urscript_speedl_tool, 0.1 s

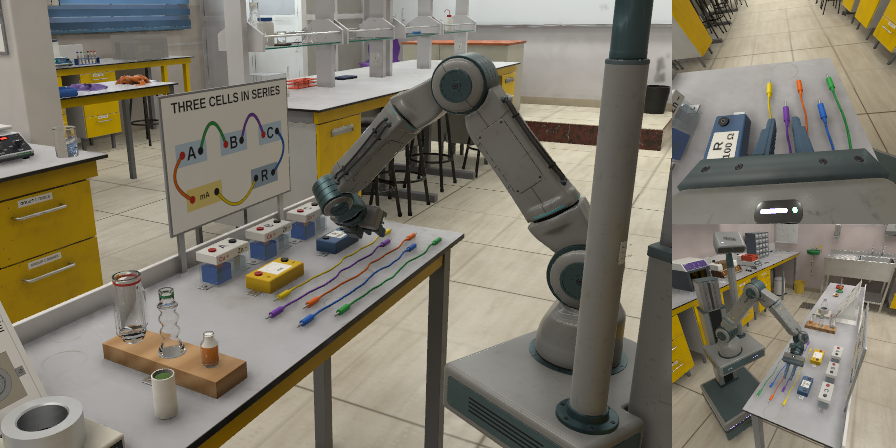R 82 480 1455, 42 58 70, 86 1 -52, 22. Base. Camera 530, 0 30 95, 100 2 0

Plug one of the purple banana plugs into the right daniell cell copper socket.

speedl(in_tool([0.001, 0.009, 0.106, 0.01, -0.03, 0.02]), a=5)
rq_move(204)
set_base([0.000, 0.000, 0.00])
